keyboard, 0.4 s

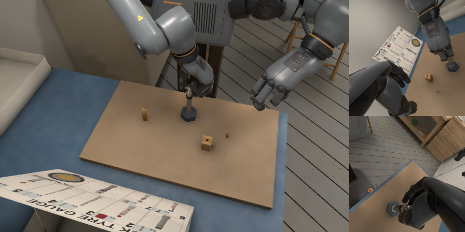R 29 569 507, -33 94 4, 94 33 -11, 23, tips 17 27 124, 25 66 124, 6 68 124, -14 43 56. L 214 490 402, -4 100 -3, 85 5 52, 44, tips 17 -16 124, 26 -77 125, 6 -77 125, -13 -40 67. Camera 726, -2 81 58, 100 3 0

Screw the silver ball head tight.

R> a1 w1 q46 z4 middle 0 -1 0 ring 0 0 7
